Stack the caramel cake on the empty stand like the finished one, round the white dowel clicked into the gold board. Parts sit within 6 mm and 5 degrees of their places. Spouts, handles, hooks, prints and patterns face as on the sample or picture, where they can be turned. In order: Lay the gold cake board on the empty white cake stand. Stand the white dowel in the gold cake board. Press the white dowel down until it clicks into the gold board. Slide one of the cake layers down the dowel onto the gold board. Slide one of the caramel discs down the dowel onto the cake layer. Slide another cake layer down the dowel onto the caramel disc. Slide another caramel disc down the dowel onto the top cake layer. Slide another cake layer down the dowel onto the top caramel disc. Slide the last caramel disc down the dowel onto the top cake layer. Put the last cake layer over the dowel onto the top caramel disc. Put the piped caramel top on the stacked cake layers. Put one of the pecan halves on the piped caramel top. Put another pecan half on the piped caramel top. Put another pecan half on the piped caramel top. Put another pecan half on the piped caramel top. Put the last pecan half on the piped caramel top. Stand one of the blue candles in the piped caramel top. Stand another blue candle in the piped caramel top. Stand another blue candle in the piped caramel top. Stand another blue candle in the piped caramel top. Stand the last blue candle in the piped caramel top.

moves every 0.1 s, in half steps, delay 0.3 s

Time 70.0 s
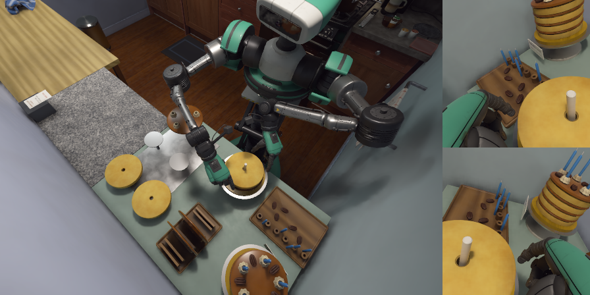C561 R506689320523597509543498410060t515496624i515598625m506544574r490540566l478539559e455653415 L544688340474595482449502586060t515505625i515402626m507457574r490460566l479461559e613617332

R455484486495528491500t500512500i500486500 L465434440503532492500t500490500i500511500e540482512
R450496483493532490500t500512500i500486500 L449446420503538492500t500491499i500511500e534490507
R447500480493534490500t500512500i500487500 L442460412503540494500t500492499i500511500e520500504
R447500478495534491500t500511500i500487500 L442474407502538496500t500491500i500511500e509508498
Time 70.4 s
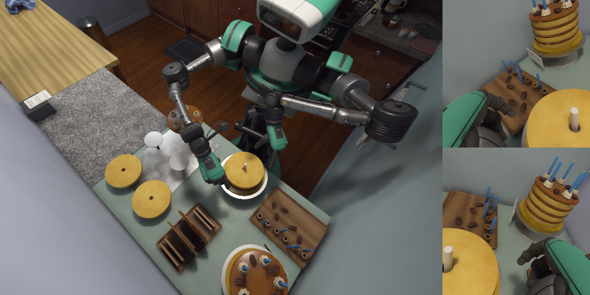C561 R500682318526596505533496406051t515502624i515590625m506544574r490540566l478539559e453651417 L543676336476596487458502591054t515501625i515408626m507457574r490460566l479461559e621613334

R450502478496532493500t500510500i500490500 L444486405502538496500t500489500i500511500e497512494
R449502476495532494500t500509500i500496500 L443494404500538497500t500490500i500510500e488514492
R446508476495534494500t501500500i500498500 L441504402500538497500t500491500i500506500e476522489
R445508475493534493500t501510498i502487497m500500498r500500498l501501499 L437510401497538497500t500495500i500502500e468522488
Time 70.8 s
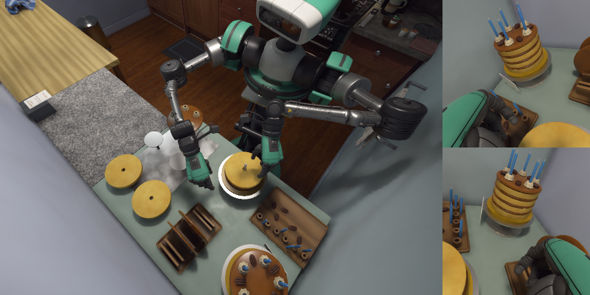C561 R489682313532594494510490401028t515516624i515573625m506544574r490540566l478539559e451652421 L532669318478598496485500599035t515490625i515422626m507457574r490460566l479461559e623614334

R446510473493534493500t500503500i500498500m499500500r500499500l501500500 L436518399497540497500t501494499i501510498r500500499l500500499e460524488
R446514473495534494500t500507499i501495499r500500499 L437524401496540498500t500499500i500501500r499500500l501500500e451530488
R448516472495536494500t501515496i502488497m500500498r500501498l500500498 L440530404496540498500t500498500i500502500e443538487
R452524474495536494500t499499500i499504501m500500501r500500501l500500501 L442540407493540498500t501489498i501508498m500500499r500500499l500500499e437546490
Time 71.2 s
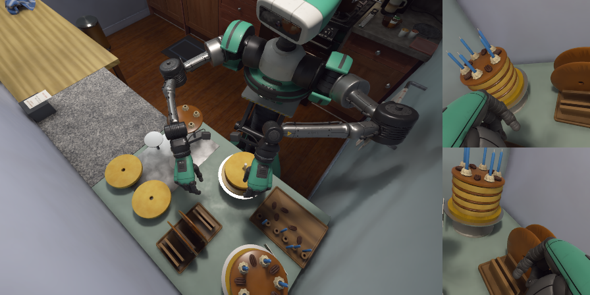C561 R478684308535592482485487402015t516524624i516564624m507544573r490540565l479539559e450653423 L520669298481598502512500599022t515480625i515429626m507457574r490460566l479461559e616618332

R452526474495536494500l500500501 L442544409490540501500t500497500i499498500m500500501r500500501l500500501e432548494
R454540476496536493500t499491502m500500502r500500502 L446556419489538502500l500500501e431554498
R457536477493536493500t500496501 L448556428487536504500t499504501r500500501l500500501
R466538480495534494500 L456560440486534505500
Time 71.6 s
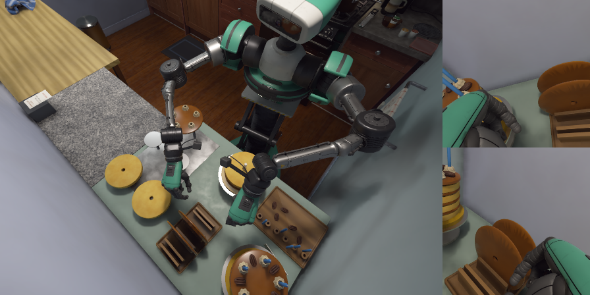C561 R468687301533590470461484409007t515531623i516562624m506544573r490540565l479539559e451655422 L508675278485599505540502592011t516473624i516437624m507457573r490460565l479461559e603626330

R474542483495530494500 L466562453486530505500
R481534488496524496500 L477552469487522506500
R488526492497516497500 L484540482490514507500
R494512497499508499500 L490524492
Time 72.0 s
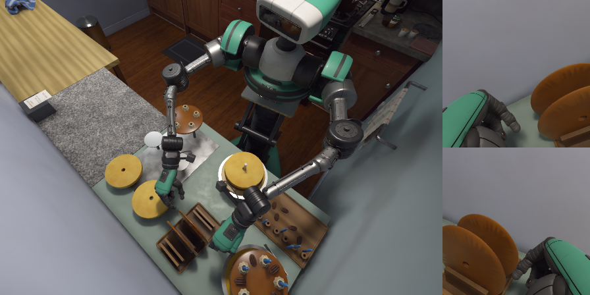C561 R459696296529587460439484422017t515524624i515569625m506544574r490540566l479539560e454659420 L498686263484599501562509578017t515475624i515431625m507457575r490460566l478461560e589639331

hold
hold
hold
R504506496 L496508504500502500500
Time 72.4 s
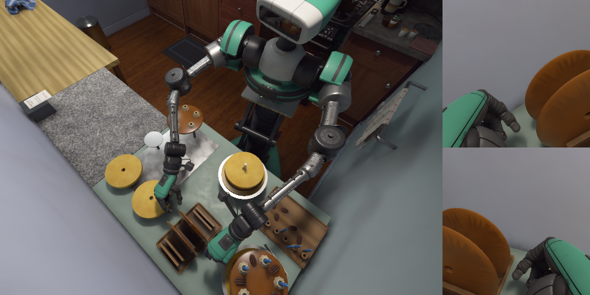C561 R457700294526586455431484429017t515524624i515569625m506544574r490540566l479539560e455661419 L495693260481598497568515571017t515475624i515431625m507457575r490460566l478461560e586644332

R512512489t500503500i500497500 L490516509t500496500i500503500
R521516481t500505500i500495500 L482520519t500494500i500505500
R527512476t500505500i500495500 L475520526i500505500
R524506479t500504500i500495500e514498477 L476514524t500495500i500505500
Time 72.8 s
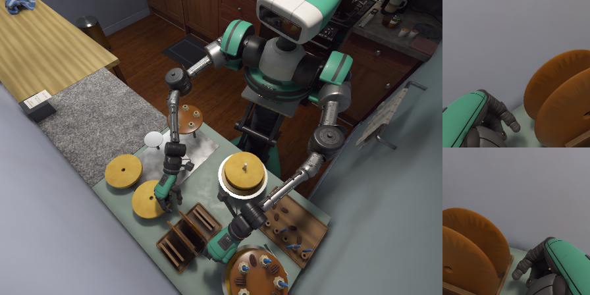C561 R457701294526586455431484429017t515524624i515569625m506544574r490540566l479539560e456662418 L495694260481598497569516571017t515475624i515431625m507457575r490460566l478461560e585644333

R518500484t500504500i500495500 L482506519t500496500i501505500
R509498492t500504500i500495500 L492500510t500496500i501505500
Rt500504500i501494500 Lt500496500i501505500
Rt500504500i501494500 Lt500496500i500505500
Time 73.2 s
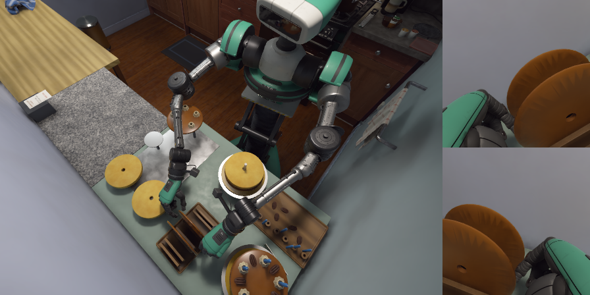C561 R462703290526586456431484429009t515530624i515563626m506544574r490540566l479539560e459662413 L490698264481598497569516571007t515469624i515437626m507457575r490460566l478461560e584645333

Rt500504500i501494500 Lt500495500i500505500
Rt500504500i501494500 L500500500t500495500i501505500
Rt500504500 Lt500497500i501505500
Rt500502499 Lt500496498i501505498m500500499r500500499l501500499
